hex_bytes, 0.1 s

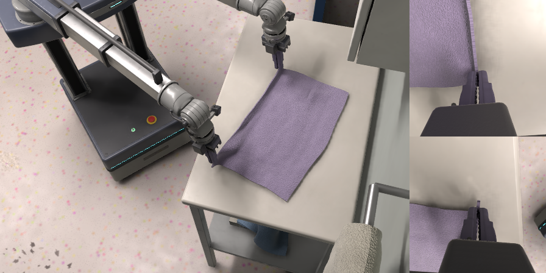R -87 1254 640, 12 99 -6, -83 13 54, 3. L 135 1255 983, 12 99 -6, -83 13 54, 3. Camera 2105, -8 86 50, 100 9 0

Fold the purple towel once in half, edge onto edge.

7F87B77DF8D37CA7DEFFF8017F07D48D47C87DAFFF
